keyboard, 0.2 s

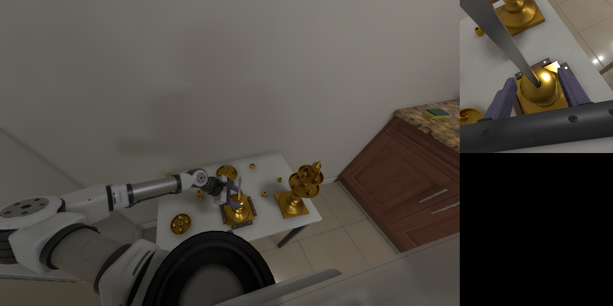R 39 622 296, 71 70 -1, -2 1 -100, 60. Base. Head -14 48. Camera 748, 0 74 67, 100 0 0

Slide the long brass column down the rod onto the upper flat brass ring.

> a23 r13 w2 q2 x16
